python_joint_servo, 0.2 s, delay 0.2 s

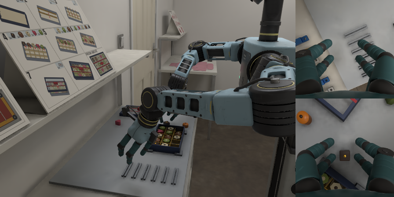R joints 86 37 -109 115 -121 89 45, 437 -168 872, 27 -32 -91, -78 -63 0, 39, tips 19 -27 131, 19 28 131, -19 28 131, -19 -27 131. L joints 108 86 -119 122 -100 56 -76, 461 312 943, 38 -18 -91, -42 -91 1, 48, tips 19 32 131, 19 -32 131, -19 -32 131, -19 32 131. Torso joints 709. Base. Camera 250 999 1364, 22 -92 -32, -97 -23 1
right.servo_j([1.497, 0.637, -1.899, 2.012, -2.112, 1.562, 0.792])
right.gripper.move(0.039)
right.move_thumb(0.019, -0.027, 0.131)
right.move_index(0.019, 0.028, 0.131)
right.move_middle(-0.019, 0.028, 0.131)
right.move_ring(-0.019, -0.027, 0.131)
left.servo_j([1.890, 1.493, -2.079, 2.133, -1.753, 0.969, -1.323])
left.gripper.move(0.048)
left.move_thumb(0.019, 0.032, 0.131)
left.move_index(0.019, -0.032, 0.131)
left.move_middle(-0.019, -0.032, 0.131)
left.move_ring(-0.019, 0.032, 0.131)
torso.move(0.709)
base.move(0.000, 0.000, 0.000)

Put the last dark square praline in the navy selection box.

right.servo_j([1.478, 0.629, -1.911, 1.995, -2.131, 1.547, 0.796])
right.gripper.move(0.025)
right.move_thumb(0.019, -0.019, 0.130)
right.move_index(0.019, 0.016, 0.129)
right.move_middle(-0.019, 0.018, 0.130)
right.move_ring(-0.019, -0.016, 0.129)
left.move_index(0.019, -0.033, 0.131)
left.move_middle(-0.019, -0.031, 0.130)
left.move_ring(-0.019, 0.031, 0.131)
